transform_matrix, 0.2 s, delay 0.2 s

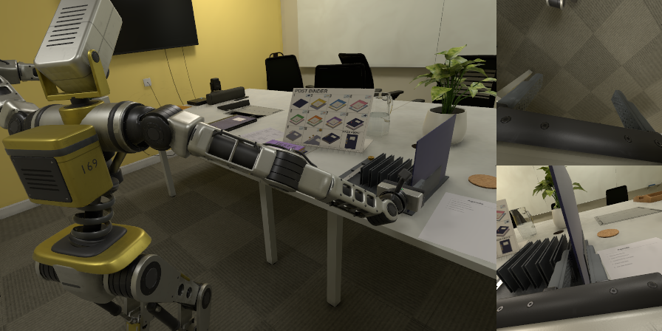R 353 -821 103, 86 -50 -1, -50 -86 0, 24. L 364 301 275, 0 0 -100, 0 100 0, 110. Base. Camera -517 -634 548, 86 32 -40, 31 -95 -10
right matrix: 0.008 -0.502 0.865 0.353 -0.002 -0.865 -0.502 -0.821 1.000 0.003 -0.008 0.103; gripper: 0.024
left matrix: -1.000 0.000 0.000 0.364 0.000 1.000 0.000 0.301 0.000 0.000 -1.000 0.275; gripper: 0.110
base: 0.000 0.000 0.000

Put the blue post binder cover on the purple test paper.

right matrix: 0.010 -0.509 0.861 0.357 -0.004 -0.861 -0.509 -0.824 1.000 0.002 -0.010 0.102; gripper: 0.000
left matrix: -1.000 0.000 0.000 0.364 0.000 1.000 0.000 0.301 0.000 0.000 -1.000 0.274
